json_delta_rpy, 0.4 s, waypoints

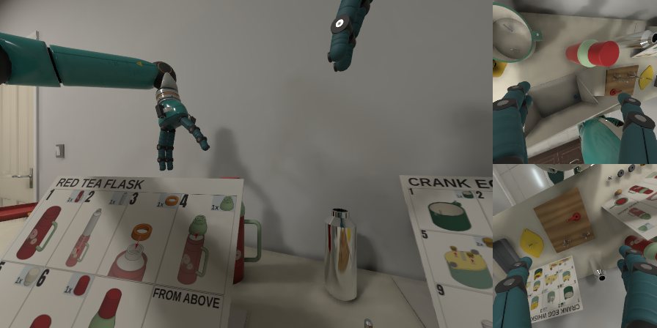R 371 25 410, 0 0 -100, 0 100 0, 126, tips 0 -75 146, 12 74 147, -12 74 147. L 393 462 312, 9 -32 -94, 21 -92 33, 126, tips 0 75 145, 12 -74 147, -12 -74 147. Base. Head 41 0. Camera 176 59 292, 75 66 0, 66 -75 0

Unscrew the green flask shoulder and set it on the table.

{"right": {"position": {"x": -0.1, "y": -0.1, "z": 0.3}}, "left": {"position": {"x": 43.4, "y": -44.6, "z": -5.4}, "rotation": {"roll": 3.9, "pitch": 3.1, "yaw": -6.9}}, "base": {"forward": -0.2, "left": 0.0, "turn_left": 0.0}, "head": {"pan": 0.0, "tilt": -0.1}}
